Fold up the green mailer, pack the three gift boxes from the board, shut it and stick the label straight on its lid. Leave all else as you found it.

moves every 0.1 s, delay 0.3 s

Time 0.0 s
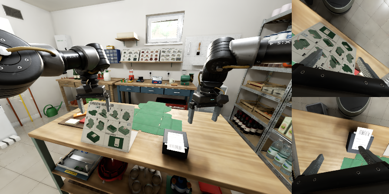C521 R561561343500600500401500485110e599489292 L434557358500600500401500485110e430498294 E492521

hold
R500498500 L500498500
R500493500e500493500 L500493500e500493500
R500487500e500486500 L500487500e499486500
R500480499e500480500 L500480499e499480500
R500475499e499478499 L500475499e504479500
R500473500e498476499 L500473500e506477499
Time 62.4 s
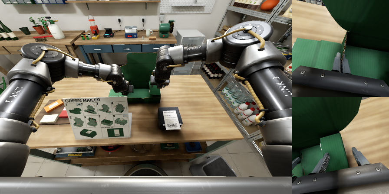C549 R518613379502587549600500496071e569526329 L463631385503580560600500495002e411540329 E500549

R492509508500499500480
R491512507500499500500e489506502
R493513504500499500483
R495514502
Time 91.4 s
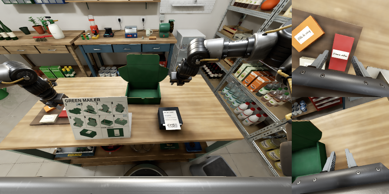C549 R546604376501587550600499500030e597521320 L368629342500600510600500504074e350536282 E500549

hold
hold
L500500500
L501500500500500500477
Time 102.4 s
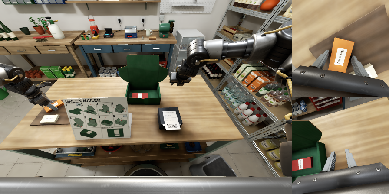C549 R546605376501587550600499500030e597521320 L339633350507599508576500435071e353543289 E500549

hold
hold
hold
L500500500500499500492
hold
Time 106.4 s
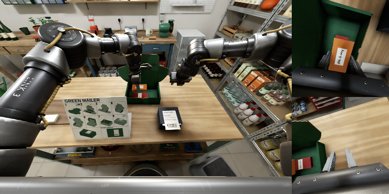C549 R546605376501587550600500500030e597521320 L486611373511599501499501400055e436527329 E500549

L499519500
L499538500
L499541499
L500530501
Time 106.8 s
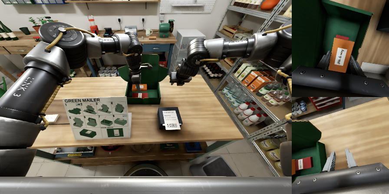C549 R546605376501587550600500500030e597521320 L486611373510599500499500400055e436527329 E500549

L500519500
L501512499
L500506499
L500504500500500500513
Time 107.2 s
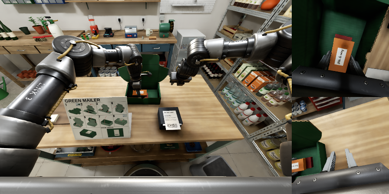C549 R546605376501587550600499500030e597521320 L486625373510599500499500400055e437536330 E500549

hold
L500500500
hold
hold
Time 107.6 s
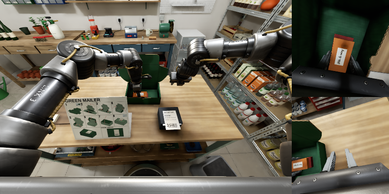C549 R546605376501587550600499500030e597521320 L486629373510599500499500400055e438539331 E500549

hold
L500477500
L500454500
L500444500500499500500
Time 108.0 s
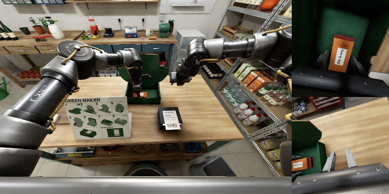C549 R546605376501587550600499500030e597521320 L486629373510599500499500400068e438539331 E500549

L497453497500496500500
L484471494500482500500
L467488490499468500500
L448498485499462500500e440494494
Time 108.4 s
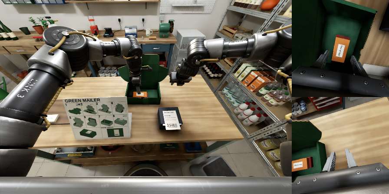C549 R546605376501587550600499500030e597521320 L486612373511599501500501400068e437529330 E500549

L437499481500463499500e432491488
L432498477500463500500e430494483
L434499476500462500500e438493479
L436500478499461500500e443493476
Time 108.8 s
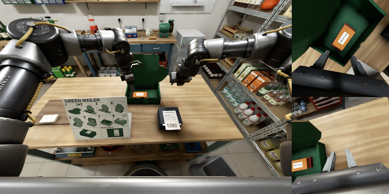C549 R546605376501587550600500500030e597521320 L470607368509599505543501410068e421524327 E500549

L438501480499460500500e449496475
L439500480499459500500e455493473
L439500479499458500500e457495471
L439499479500459500500e459500470
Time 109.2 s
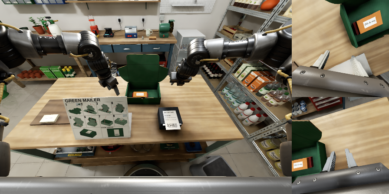C549 R546605376501587550600500500030e597521320 L443607359506599509584500445068e394521319 E500549

L439500479500460500500e463499469
L439500479499460500500e466496467
L440500479499459500500
L440500479499459501500
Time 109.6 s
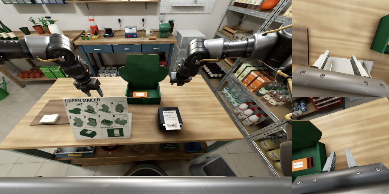C549 R546605376501587550600500500030e597521320 L417607350500599511600500502068e375520307 E500549

L440500479500460501500
L440502479500460501500
L439505478500459500500e476512467
L439511478499459500500
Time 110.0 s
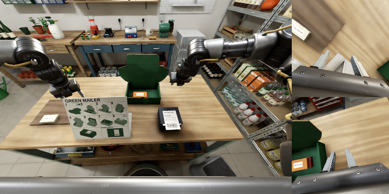C549 R546605376501587550600500500030e597521320 L395607343495599509586499552068e360521293 E500549

L439517478499459500500
L440523479500460501500
L446524481500463501500
L465517487500476501500
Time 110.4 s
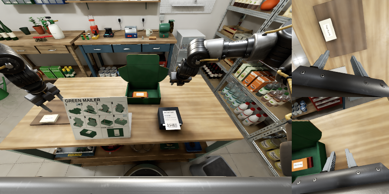C549 R546605376501587550600500500030e597521320 L367610333491600504536500593068e349527279 E500549

L486507495500491501500
hold
L501499501
hold
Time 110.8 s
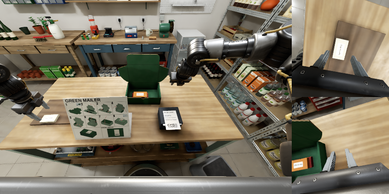C549 R546604376501587550600499500030e598521320 L349618326491600500494500600068e344535270 E500549

L500500500500500500500
hold
hold
hold
